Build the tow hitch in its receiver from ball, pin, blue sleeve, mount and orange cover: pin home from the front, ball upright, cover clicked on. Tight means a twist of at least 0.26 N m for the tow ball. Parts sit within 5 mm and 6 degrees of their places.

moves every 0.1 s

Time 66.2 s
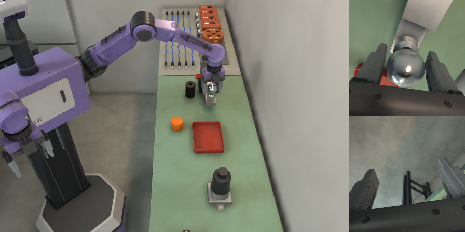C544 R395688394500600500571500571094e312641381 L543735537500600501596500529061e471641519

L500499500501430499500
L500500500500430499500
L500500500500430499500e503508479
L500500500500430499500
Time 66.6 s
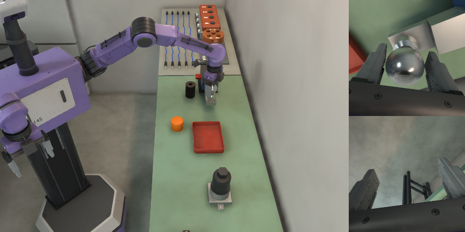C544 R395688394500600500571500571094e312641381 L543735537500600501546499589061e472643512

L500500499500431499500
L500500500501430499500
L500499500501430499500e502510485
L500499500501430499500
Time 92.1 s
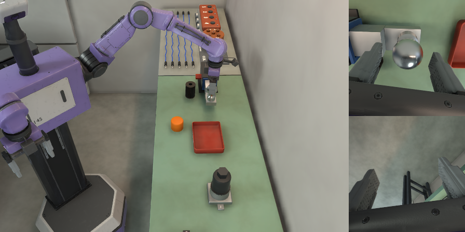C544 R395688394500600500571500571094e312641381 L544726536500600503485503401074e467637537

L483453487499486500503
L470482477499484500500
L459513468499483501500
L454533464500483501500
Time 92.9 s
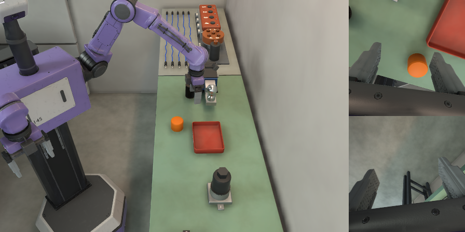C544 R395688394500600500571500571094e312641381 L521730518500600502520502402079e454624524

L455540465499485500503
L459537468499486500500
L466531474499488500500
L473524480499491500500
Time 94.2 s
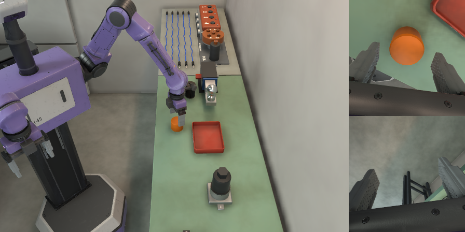C544 R395688394500600500571500571094e312641381 L502748504500600500541500409082e453625513

L501532501
L500531501e520517493
L499526500
L499515500
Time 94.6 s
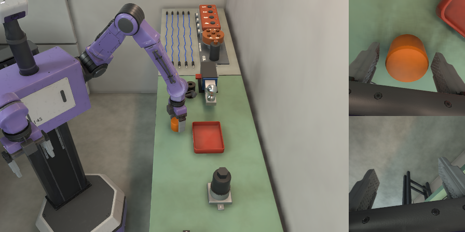C544 R395688394500600500571500571094e312641381 L502758504500600500541500409082e460631512

hold
L500501500
hold
L500500500500500500460
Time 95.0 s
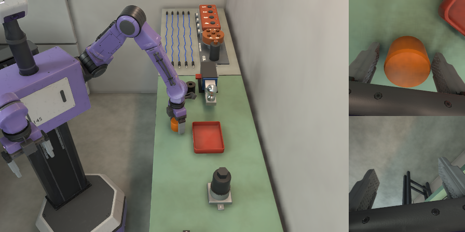C544 R395688394500600500571500571094e312641381 L502760504500600500541500409082e461632511

L500500500500500500460
L500500500500500500460
L500500500500500500490
L500500500500500500490
L500500500500500500490
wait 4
L500492500
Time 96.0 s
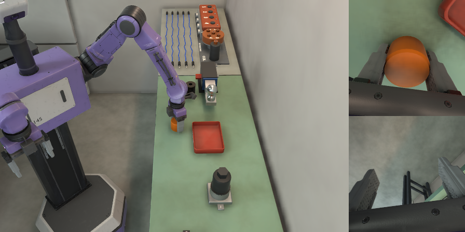C544 R395688394500600500571500571094e312641381 L502760504500600500541500409057e461632511

L500483500
L500468500
L500457501
L504446503501500500500
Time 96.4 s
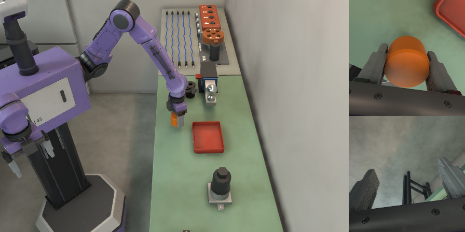C544 R395688394500600500571500571094e312641381 L502749504500600500541500409057e456627513

L510442508e467478508
L521445516e477485510
L532452525
L541460531501500501500
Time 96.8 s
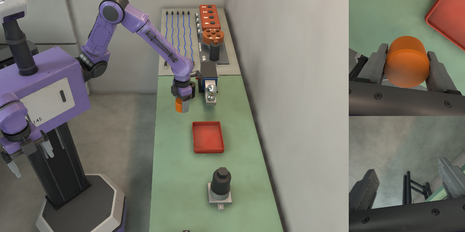C544 R395688394500600500571500571094e312641381 L508733508500600501541501409057e447621516

L546465535
L547468537502500500500
L548468537
L547468537e520513515
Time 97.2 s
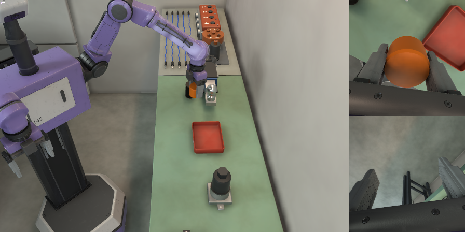C544 R395688394500600500571500571094e312641381 L523722520499600502541502409057e452623523

L547468536e523516514
L547470537
L545475534501500499500
L533495526
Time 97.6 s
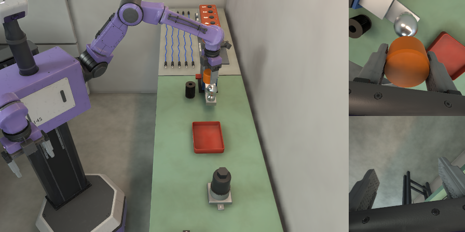C544 R395688394500600500571500571094e312641381 L540711533500600503541503409057e460629528

L519515515
L507527506501500500500
L501526501
L500516500
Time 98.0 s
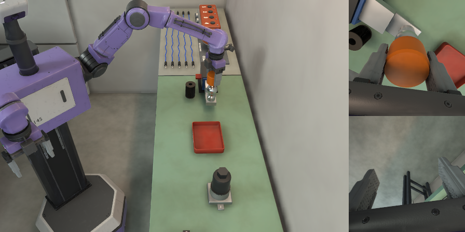C544 R395688394500600500571500571094e312641381 L544718536500600504541504409057e465634530

hold
hold
hold
hold
L499508499501500499500
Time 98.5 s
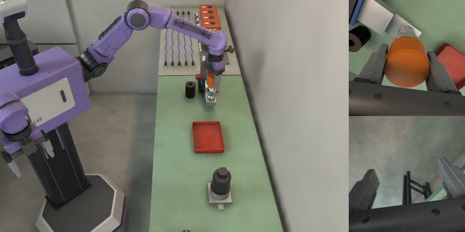C544 R395688394500600500571500571094e312641381 L543719536500600504541503409057e465634530

L498516499
L498523500
L499525501
L500524501
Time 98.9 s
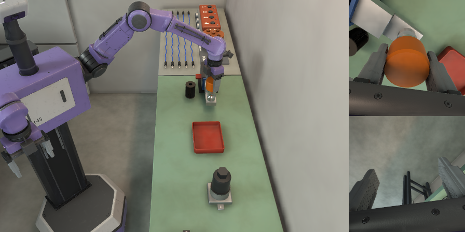C544 R395688394500600500571500571094e312641381 L543727536500600505541504409057e467636529

L500522501
L500519501
L500517501
L500515501
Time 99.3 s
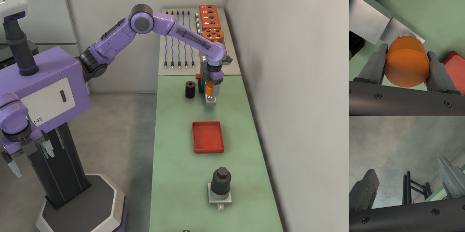C544 R395688394500600500571500571094e312641381 L543733536501600505541504409057e469638529

L500513500e505505496
L499512500
hold
hold
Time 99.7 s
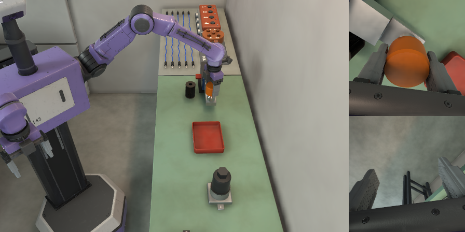C544 R394688394501600500571500571094e312641381 L543733536501600505541504409057e470639529

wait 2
L500507501
L501503502
L501500502
L501497503
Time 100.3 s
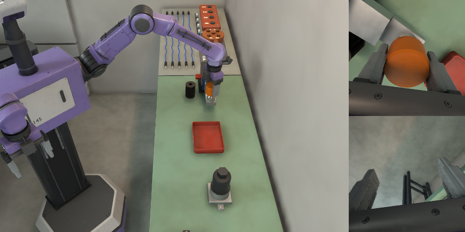C544 R395688394500600500571500571094e312641381 L543733536500600504541504409057e469639529

L501496502
hold
L501496502
hold
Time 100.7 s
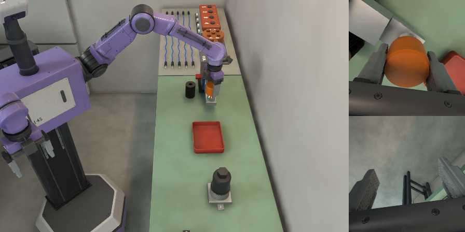C544 R395688394500600500571500571094e312641381 L543733536500600503541503409057e469638530

hold
hold
L501501503502501499509
L501505504
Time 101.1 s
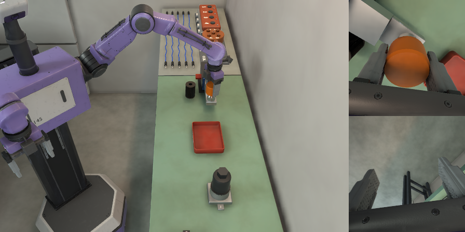C544 R395688394500600500571500571094e312641381 L543733537500600503541503409058e469639530

L501505504
L501505504502500500509
hold
L501504505501500500524
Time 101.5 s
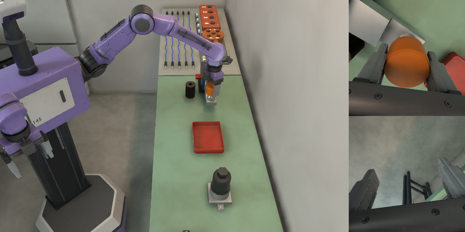C544 R395688394500600500571500571094e312641381 L543733537501600505541504409073e470639529

hold
L501501501500500500500
hold
L499497498
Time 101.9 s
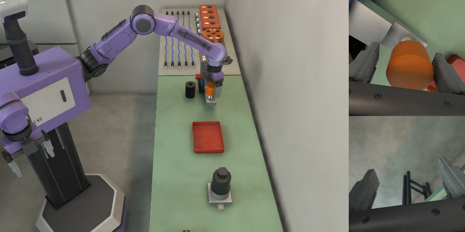C544 R395688394500600500570500571094e312641381 L544734538501600505541504409082e470639529

L499492499
L500484500500500500503
L500471501
L500460500500500500506
